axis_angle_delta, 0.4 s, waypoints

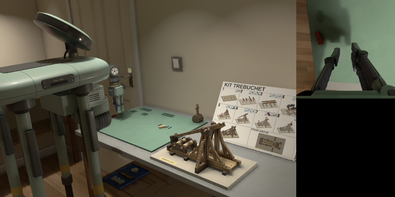R 576 286 906, 4 -1 -100, 10 -100 1, 28. Base. Camera -460 -1110 1454, 65 71 -28, 71 -69 -8

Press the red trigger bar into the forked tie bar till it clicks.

position: 1.5 8.6 -1.4; rotation: 0.00 0.18 0.98 12.1
base: 0.0 0.0 0.0
